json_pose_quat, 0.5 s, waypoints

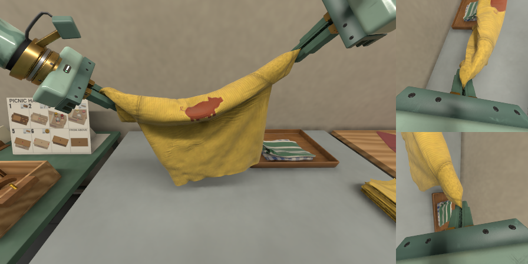R 509 -209 1286, 68 17 -71, 67 26 70, 3. L 492 193 1178, 45 -50 -73, -88 -13 -45, 3. Base. Head 0 34. Camera 190 0 1307, 82 0 -57, 0 -100 0
{"right": {"position": [0.509, -0.209, 1.286], "rotation": [0.245, 0.537, 0.754, 0.288], "gripper": 0.003}, "left": {"position": [0.492, 0.193, 1.178], "rotation": [0.019, 0.659, -0.659, 0.364], "gripper": 0.003}, "base": [0.000, 0.000, 0.000], "head": [0.000, 0.600]}

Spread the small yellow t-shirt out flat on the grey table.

{"right": {"position": [0.515, -0.222, 1.254], "rotation": [0.154, 0.622, 0.696, 0.324], "gripper": 0.002}, "left": {"position": [0.507, 0.210, 1.215], "rotation": [-0.061, 0.661, -0.660, 0.352], "gripper": 0.001}}
